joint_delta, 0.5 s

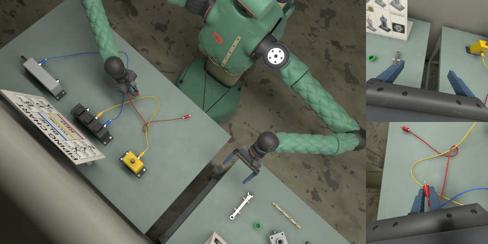R joints 101 62 -100 122 -65 65 -46, 627 -188 87, -9 48 -87, 98 18 0, 14. L joints 58 84 -41 133 -112 71 45, 651 427 209, 70 -7 -71, -9 -100 0, 110. Torso joints 577. Camera 1049 239 1634, -28 -9 -95, -62 77 11

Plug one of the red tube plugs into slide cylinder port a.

R542593460519377441785486 L502498501499501503499500 T498
